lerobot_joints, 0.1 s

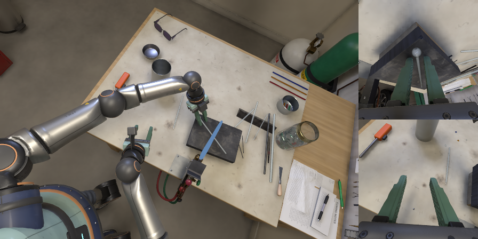R joints 70 -12 -83 86 -140 60 34, 393 281 908, 37 65 -66, 90 -43 8, 44. L joints 71 27 -50 34 -98 77 102, 652 262 844, 25 -44 -86, 95 27 13, 20. Torso joints 288. Camera 340 54 1644, 25 28 -93, 93 -34 15
{"right_j1.pos": 69.8, "right_j2.pos": -12.3, "right_j3.pos": -82.9, "right_j4.pos": 86.1, "right_j5.pos": -140.4, "right_j6.pos": 60.3, "right_j7.pos": 34.2, "right_grip.pos": 55, "left_j1.pos": 71.3, "left_j2.pos": 26.7, "left_j3.pos": -50.2, "left_j4.pos": 34.2, "left_j5.pos": -98.1, "left_j6.pos": 77.4, "left_j7.pos": 102.3, "left_grip.pos": 25, "t1.pos": 287.8}

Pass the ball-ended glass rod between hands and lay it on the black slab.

{"right_j1.pos": 69.8, "right_j2.pos": -12.3, "right_j3.pos": -82.9, "right_j4.pos": 86.1, "right_j5.pos": -140.4, "right_j6.pos": 60.3, "right_j7.pos": 34.2, "right_grip.pos": 55, "left_j1.pos": 71.8, "left_j2.pos": 28.3, "left_j3.pos": -50.6, "left_j4.pos": 37.0, "left_j5.pos": -98.2, "left_j6.pos": 79.4, "left_j7.pos": 102.6, "left_grip.pos": 25, "t1.pos": 287.8}
